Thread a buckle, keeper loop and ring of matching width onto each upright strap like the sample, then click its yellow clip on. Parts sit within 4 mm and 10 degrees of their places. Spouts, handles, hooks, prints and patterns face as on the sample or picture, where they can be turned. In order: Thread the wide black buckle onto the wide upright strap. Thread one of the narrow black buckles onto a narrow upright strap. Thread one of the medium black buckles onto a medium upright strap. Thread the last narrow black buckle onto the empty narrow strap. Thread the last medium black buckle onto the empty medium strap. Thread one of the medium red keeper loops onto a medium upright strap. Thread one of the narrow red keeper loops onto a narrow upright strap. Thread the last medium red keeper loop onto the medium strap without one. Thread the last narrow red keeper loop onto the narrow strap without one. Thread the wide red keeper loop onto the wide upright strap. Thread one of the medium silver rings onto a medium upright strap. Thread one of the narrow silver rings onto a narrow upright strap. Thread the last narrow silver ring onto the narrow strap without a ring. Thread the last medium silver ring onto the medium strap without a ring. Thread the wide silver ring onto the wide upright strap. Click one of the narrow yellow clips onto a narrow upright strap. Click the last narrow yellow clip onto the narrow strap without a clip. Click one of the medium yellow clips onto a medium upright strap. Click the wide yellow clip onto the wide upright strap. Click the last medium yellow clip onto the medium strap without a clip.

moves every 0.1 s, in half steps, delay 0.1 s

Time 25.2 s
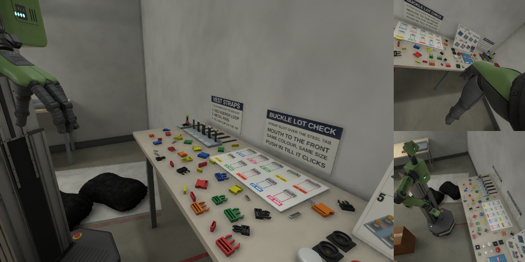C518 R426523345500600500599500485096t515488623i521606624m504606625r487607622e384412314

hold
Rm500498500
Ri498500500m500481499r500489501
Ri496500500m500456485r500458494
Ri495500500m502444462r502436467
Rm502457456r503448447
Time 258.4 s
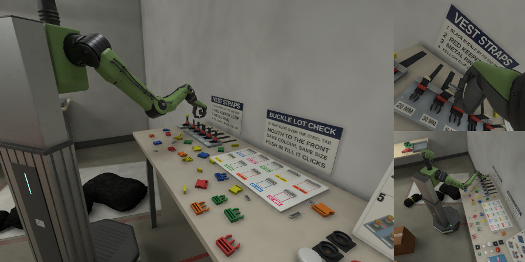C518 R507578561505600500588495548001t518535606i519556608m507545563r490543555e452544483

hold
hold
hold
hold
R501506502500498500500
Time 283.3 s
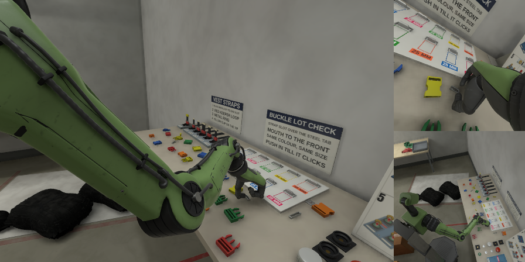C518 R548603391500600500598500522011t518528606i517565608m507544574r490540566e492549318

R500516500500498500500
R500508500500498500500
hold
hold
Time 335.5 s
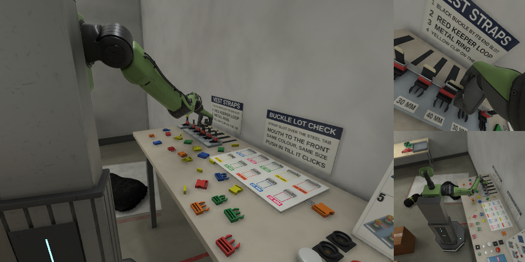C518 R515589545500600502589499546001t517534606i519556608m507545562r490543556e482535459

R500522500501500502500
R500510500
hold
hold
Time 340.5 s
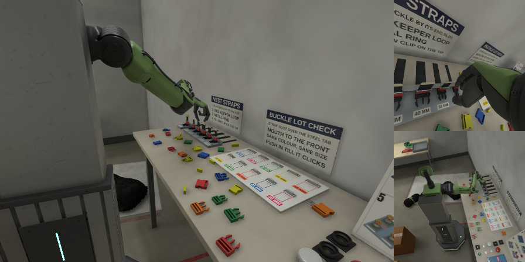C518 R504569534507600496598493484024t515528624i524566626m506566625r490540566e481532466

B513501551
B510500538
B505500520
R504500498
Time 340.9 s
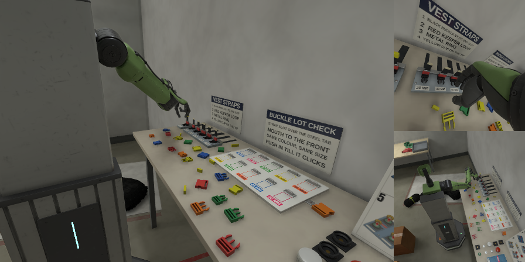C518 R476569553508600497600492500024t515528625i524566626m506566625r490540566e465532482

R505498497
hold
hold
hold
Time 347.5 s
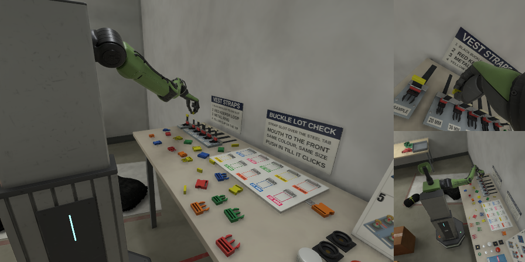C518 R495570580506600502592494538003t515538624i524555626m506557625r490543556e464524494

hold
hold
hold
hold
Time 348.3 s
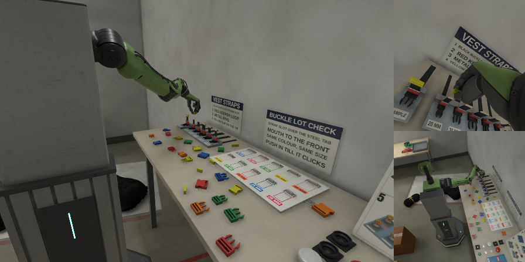C518 R496569580505600502593494537003t515538624i524555626m506557625r490543556e464524495

R499528503502502504500
R499524503
R497514499503500501500
hold
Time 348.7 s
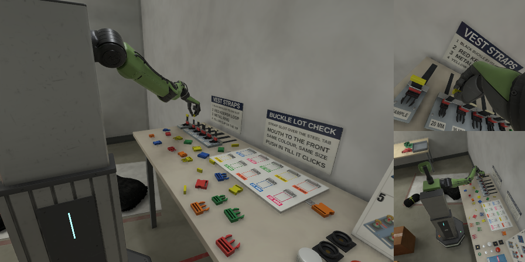C518 R496575581504600504593495536003t515538624i524555626m506557625r490543556e463525495

R500500500500500500500
hold
hold
hold
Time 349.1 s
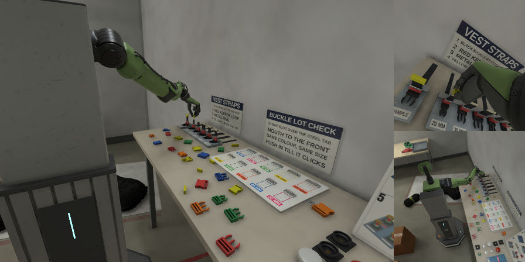C518 R496575581504600505593495537003t515538624i524555626m506557625r490543556e463525495

R499498498
hold
hold
R499504498
R500508496
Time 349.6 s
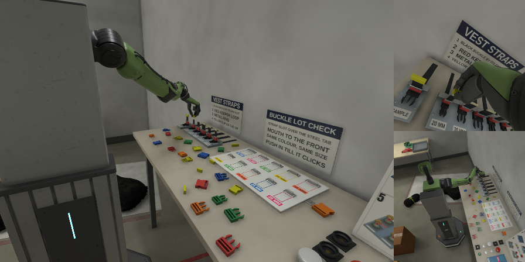C518 R496575580504600504593495537003t515538624i524555626m506557625r490543556e463525494

R500512496
R499512498501502502500
R500514500
R500516500501500502500
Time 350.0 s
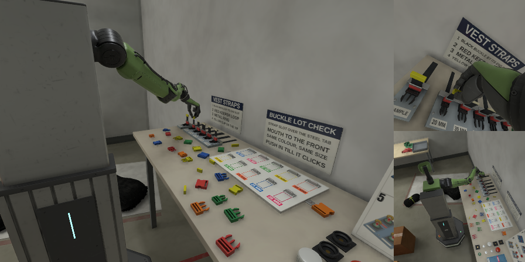C518 R496577580503600505593495536003t515538624i524555626m506557625r490543556e463526494

R500516500
R500516500
R499516498498500501500
R499514498498500501500
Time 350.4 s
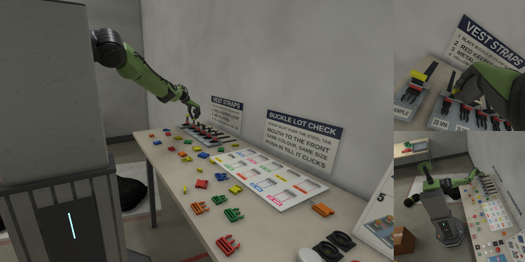C518 R496580580502600506593496536003t515538624i524555626m506557625r490543556e462526494

hold
R499514498t504521492
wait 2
R499508498
R499502498
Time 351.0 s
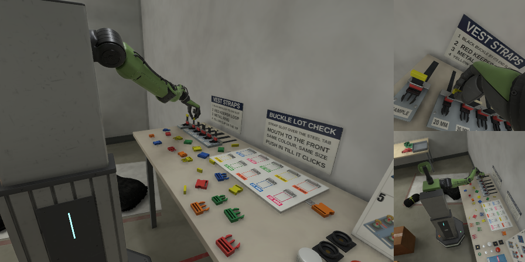C518 R496580580502600506593496536003t515538624i524555626m506557625r490543556e462526494

R500498500497500499500
R499492498
hold
hold
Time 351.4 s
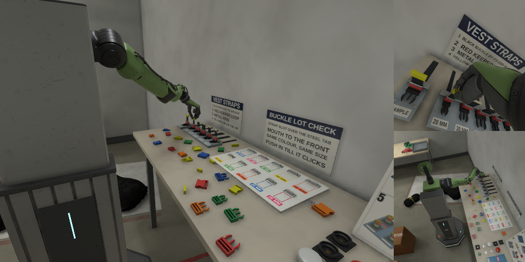C518 R496579580503600504593496536003t515538624i524555626m507557625r490543556e462526494

hold
hold
R498492501
R498486501
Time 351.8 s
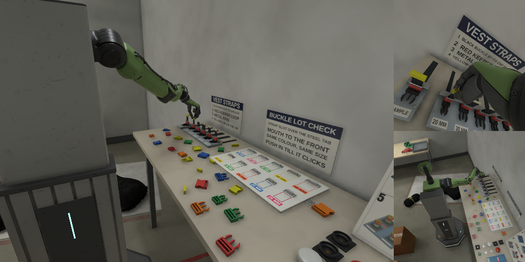C518 R496579580503600504593496536003t515538624i524555626m507557625r490543556e462526494

R500484500501500497500
R499486498
hold
hold
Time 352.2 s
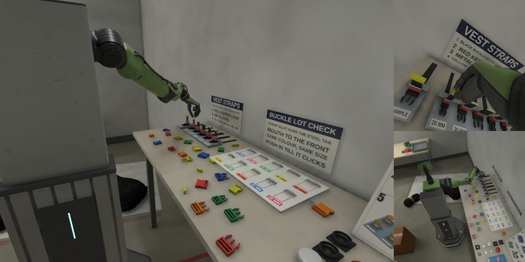C518 R496576580504600505593495536003t515538624i524555626m507557625r490543556e463525494

hold
hold
hold
R500504500
R500508500498498501500
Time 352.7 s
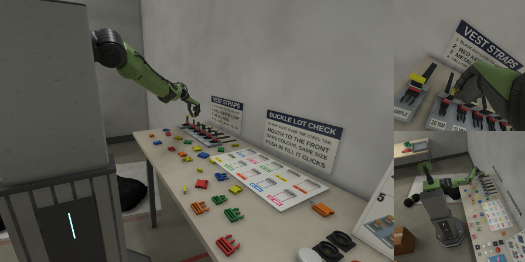C518 R496576580504600505593495536003t515538624i524555626m507557625r490543556e463525494

R500512500
R500512500
R500514500501500502500
R500514500
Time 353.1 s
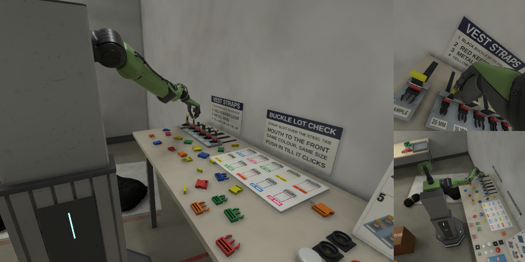C518 R496578580503600504593496537003t515538624i524555626m507557625r490543556e463525494

R500514500501500502500
R500516500
R499516498
hold
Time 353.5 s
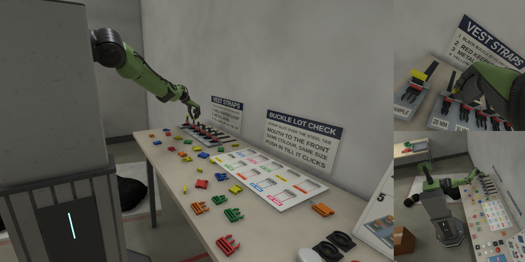C518 R496580580502600505593496537003t515538624i524555626m507557625r490543556e462525495

R500516500
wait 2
R500510500
R499504498
R500500500
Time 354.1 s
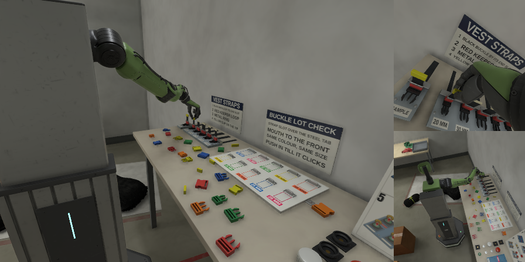C518 R496580580502600505593496537003t515538624i524555626m506557625r490543556e462525495

R500494500499500498500
hold
R500496500500500500500
hold
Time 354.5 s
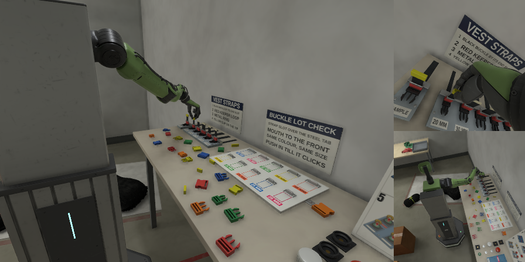C518 R496579580503600504593496537003t515538624i524555626m507557625r490543556e462526494

hold
Rt501511497i499493498m499495498
R499498498t501500500i500500501m500499500
Rt500499500i500502500m500502500
R500496500t500498500i500503500m500503500
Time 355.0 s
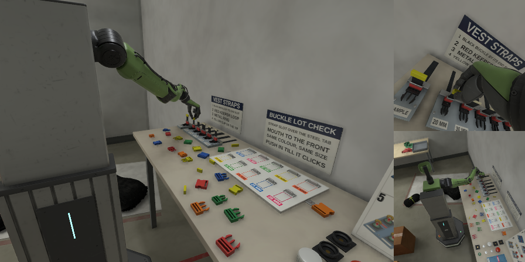C518 R496579580503600504593496537006t515536625i524556627m506558626r490543556e462526494

R498480501499500498500t500497499i500504499m500504499
R498460501498500496500t500493499i500508499m500506499r500499502
R500432500497502495500t500494500m500504500r500499505
R504420495498498492500t500496500i500504499r500499505
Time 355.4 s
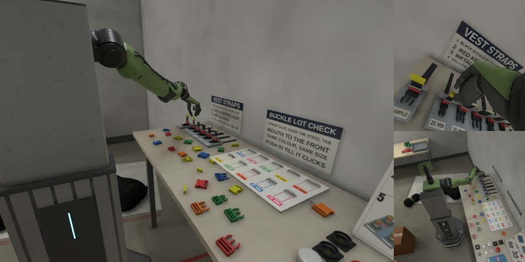C518 R496573580505600503593494537016t515532624i524562626m506563625r490542557e463525494

R520460486504486478500i500501500r500499505
R535514471513470464500r500499505
R524538459515460463500r500499505
R498538452511454470500
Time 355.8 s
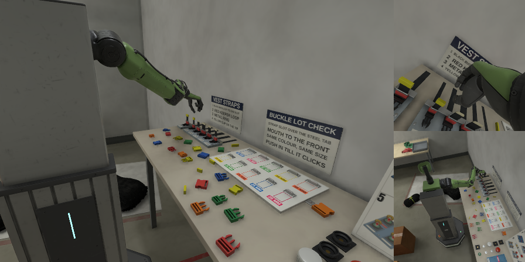C518 R501567576523597512583474549020t515529624i524565625m506564625r490541563e473527486

R470536446506448477500
R439538432499444485500
R419540420493444490500
R412540415487450497500
